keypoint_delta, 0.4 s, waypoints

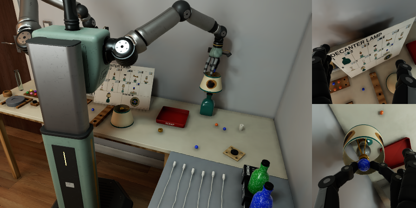R 396 498 1401, 0 100 0, -62 0 -79, 20, tips 0 -20 144, 23 81 144, 0 18 146, -23 78 145. L -299 443 1522, 38 82 44, 76 0 -65, 126, tips 0 76 145, 23 -74 147, 0 -74 147, -23 -74 147. Base. Camera 826, 2 48 88, 100 -5 0

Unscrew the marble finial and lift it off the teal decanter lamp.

R500499499469499492529499506t500515494i500500500m500477490r500500500 L500500500 B500500500
